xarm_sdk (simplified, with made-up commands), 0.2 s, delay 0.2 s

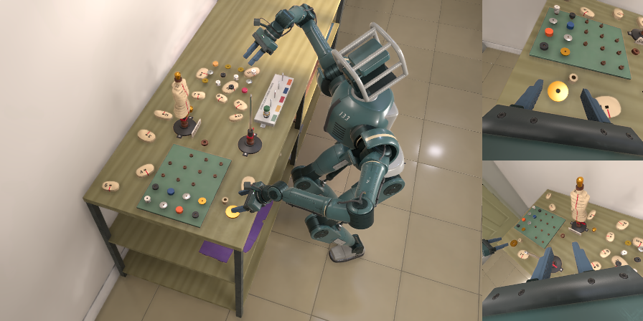R 432 -253 383, 71 17 -69, 23 -97 -1, 37. L 567 225 88, 63 -37 -68, -50 -87 0, 73. Base. Camera 742 1203 1585, -12 -61 -78, -98 19 0
right.set_servo_cartesian([432.3, -252.7, 383.2, -179.3, -46.7, 12.7])
right.set_gripper_position(289)
left.set_servo_cartesian([567.3, 224.9, 88.4, 179.7, -46.8, -29.9])
left.set_gripper_position(564)
base.move(0.0, 0.0, 0.0)

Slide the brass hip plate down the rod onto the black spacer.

right.set_servo_cartesian([433.8, -258.0, 399.9, -179.9, -47.1, 9.9])
left.set_servo_cartesian([576.8, 221.8, 57.6, 179.8, -46.8, -29.8])
base.move(0.0, 0.1, 0.0)
